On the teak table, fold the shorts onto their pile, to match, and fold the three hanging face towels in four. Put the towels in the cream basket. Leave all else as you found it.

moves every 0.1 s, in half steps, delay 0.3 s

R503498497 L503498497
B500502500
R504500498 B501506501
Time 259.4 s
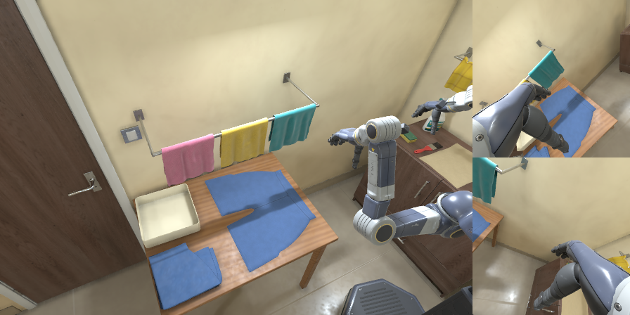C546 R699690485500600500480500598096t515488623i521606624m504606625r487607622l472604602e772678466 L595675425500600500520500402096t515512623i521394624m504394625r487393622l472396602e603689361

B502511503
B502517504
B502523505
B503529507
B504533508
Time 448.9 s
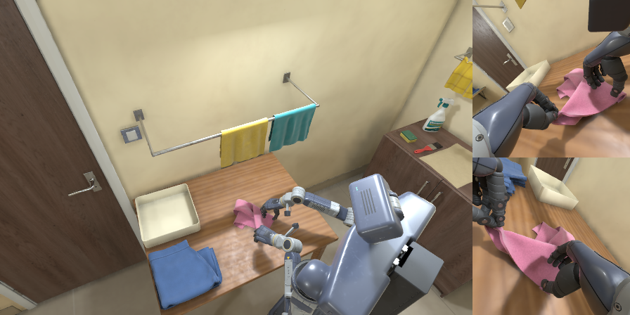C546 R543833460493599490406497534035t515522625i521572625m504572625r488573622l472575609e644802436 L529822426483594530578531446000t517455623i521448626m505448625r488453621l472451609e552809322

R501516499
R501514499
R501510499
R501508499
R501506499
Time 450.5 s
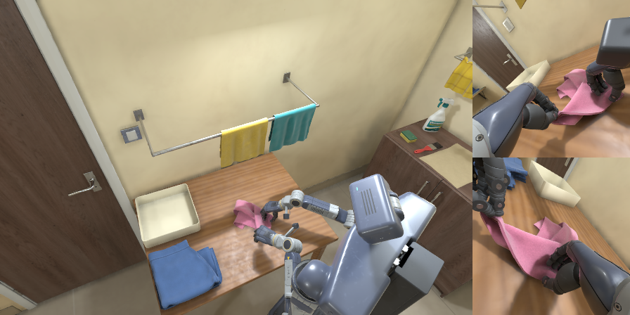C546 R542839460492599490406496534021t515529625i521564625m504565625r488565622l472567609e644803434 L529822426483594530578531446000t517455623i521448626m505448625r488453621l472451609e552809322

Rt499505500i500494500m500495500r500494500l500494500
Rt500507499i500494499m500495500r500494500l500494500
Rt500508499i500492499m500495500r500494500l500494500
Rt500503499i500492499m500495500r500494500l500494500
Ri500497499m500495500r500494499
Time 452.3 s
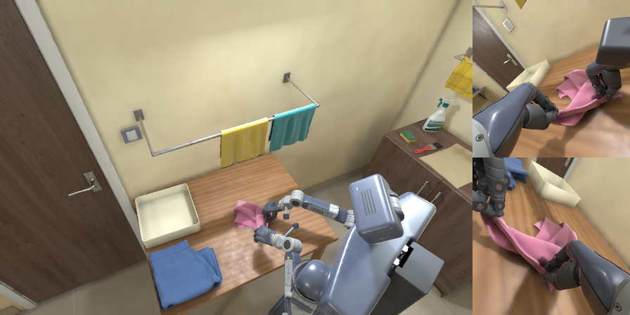C546 R542839460492599490406496534001t516537625i522551626m504553625r487548622l472549610e644803434 L529822426483594530578531446000t517455623i521448626m505448625r488453621l472451609e552809322

R503446500503498514500 L499458504497508506500
R504432501506496517500e514498500 L496452504495514514500
R506424505509494520500e518496504 L494446503493516519500
R506422508509492522500e520494502 L494442503495514517500
R507420510509490522500 L493440504498508514500
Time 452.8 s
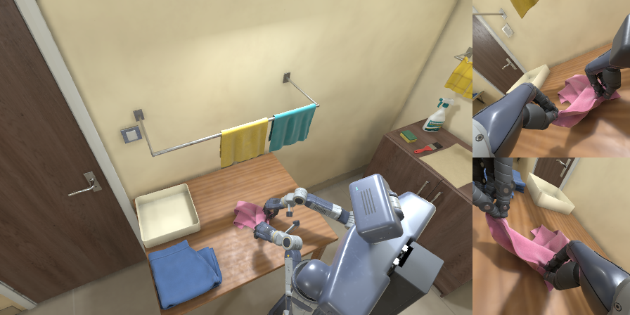C546 R542830460484598492406488532001t516537625i522551626m504553626r487548622l472549610e645803432 L529814427483594530574532441000t517455623i521448626m505448625r488453621l472451609e554809324

R506420511509492522500 L493436504500504511500
R502420510508496521500 L494434503503502511500
R500420508506498517500 L496432502505502510500e532496544
R499420504505500513500 L496430502505500510500
R497420503505500513500 L496430502505500510500
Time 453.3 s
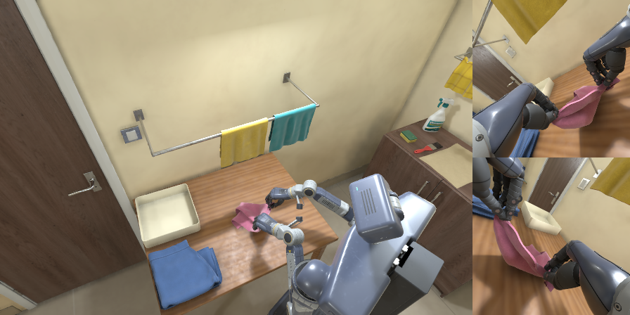C546 R543809464465594499409466524000t516537625i522552626m504553626r487547622l472549610e650802433 L526798429473592529564540434000t517455623i522448626m505448625r488453621l472451609e560810333

R494420503505500513500e497476544 L496428502506500508500
R494418503505502510500 L496428502506500508500
R496418502505502510500 L497428500504500507500
R497420500505502510500 L499430499504500507500
R499418499504500507500 L500430497503500506500
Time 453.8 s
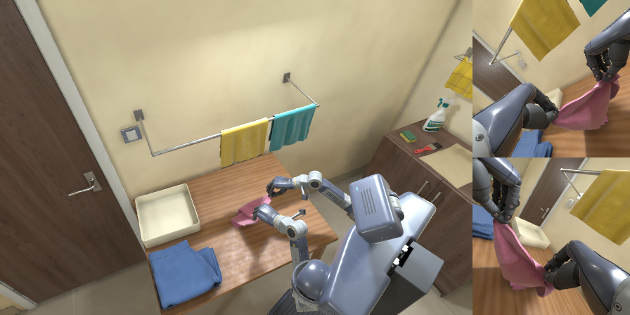C546 R542787466454589503414455522000t516538625i522552626m504553626r487547622l472549610e650797442 L525779430465588533559548436000t517455623i522448626m505448625r488453621l472451609e568808346

R500418497504500507500e489456553 L501430496503500506500
R501418499503500508500e491452550 L501430496503500506500
R501420499502500507500 L501430496503500506500
R501418496503500506500 L501430499503500506500
R501418496503500506500 L500430497502500504500
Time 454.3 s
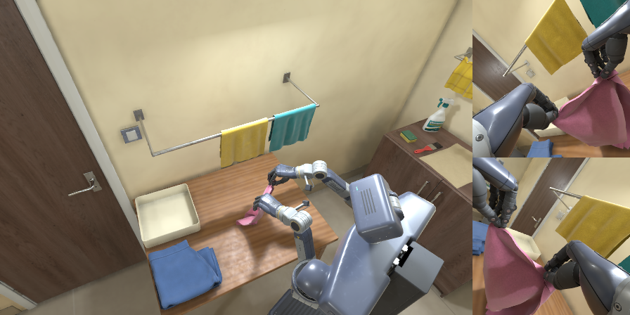C546 R541764466448585507417448521000t516538625i522552626m504553626r487547622l472549610e647788455 L524760430460584536556554437000t517455623i522448626m505448625r488453621l472451609e576800363

R500420497503500506500 L501430496502500504500
R501422499502500504500 L501432496502500504500e518442553
R503428497502500504500 L503438497
R503438494 L503448497501500501500
R501456496501500501500 L501462496
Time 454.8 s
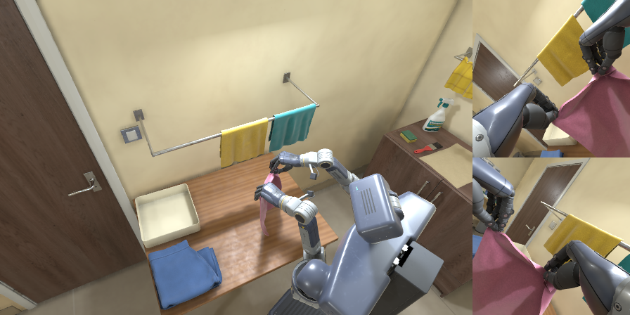C546 R541743467444582509420443520000t516538625i522552626m504553626r487547622l472549610e643774468 L525741430456582537554557438000t517455623i522448626m505448625r488453621l472451609e580787380

R500470497501500501500 L501476496501500501500
R500484497e503486506 L500486497
L500494497
hold
hold
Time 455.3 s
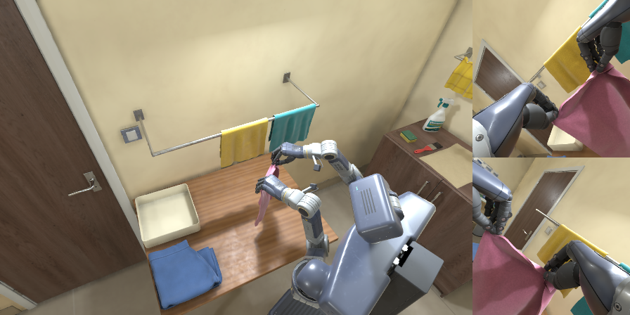C546 R542730467442581509421441519000t516538625i522552626m504553626r487547622l472549610e639764474 L525730430455581538553558438000t517455623i522448626m505448625r488453621l472451609e583776389

hold
hold
hold
hold
hold
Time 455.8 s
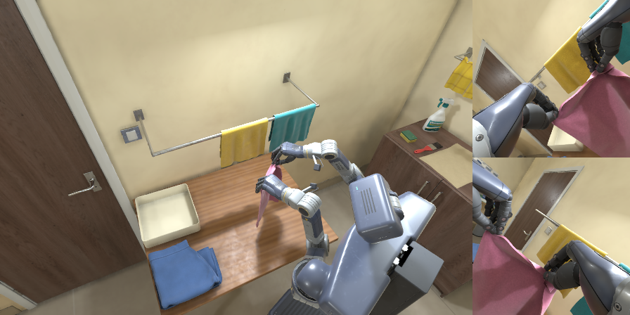C546 R542730467442581509421441519000t516538625i522552626m504553626r487547622l472549610e640763474 L525730431455581538553558439000t517455623i522448626m505448625r488453621l472451609e583776389

hold
hold
hold
hold
hold
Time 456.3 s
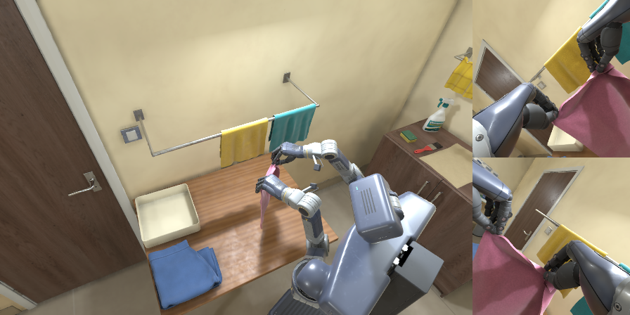C546 R542730467442581509421441519000t516538625i522552626m504553626r487547622l472549610e640763474 L525730431455581538553558439000t517455623i522448626m505448625r488453621l472451609e583776389

hold
hold
hold
hold
hold
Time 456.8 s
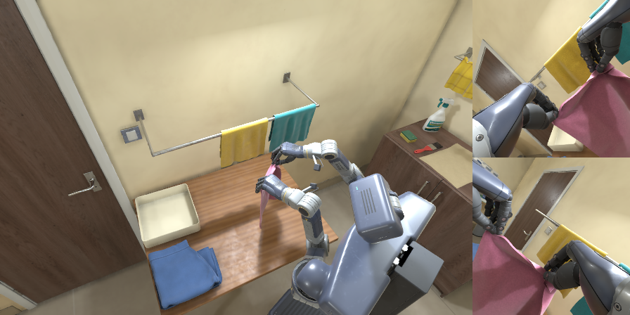C546 R542730467442581509421441519000t516538625i522552626m504553626r487547622l472549610e640763474 L525730431455581538553558439000t517455623i522448626m505448625r488453621l472451609e583776389

hold
hold
hold
hold
hold
